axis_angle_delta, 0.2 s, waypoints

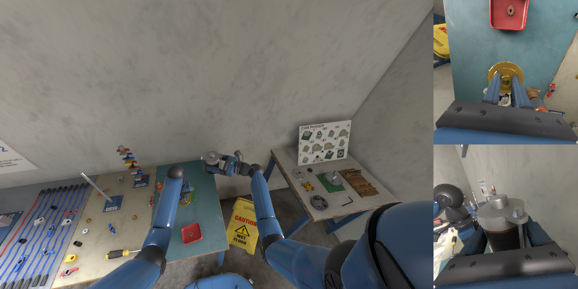R 616 -85 308, 49 86 -9, 87 -50 0, 75. L 533 89 146, 0 0 -100, 0 100 0, 25. Base. Camera 112 -15 939, 70 -13 -70, -19 -98 0

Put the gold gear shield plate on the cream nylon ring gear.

right position: -0.1 0.0 0.3; rotation: 0.79 -0.62 0.00 0.4; gripper: 6.5
left position: 3.8 0.1 1.6; rotation: 0.89 -0.03 0.45 0.1; gripper: 0.0
base: 0.0 0.0 0.0
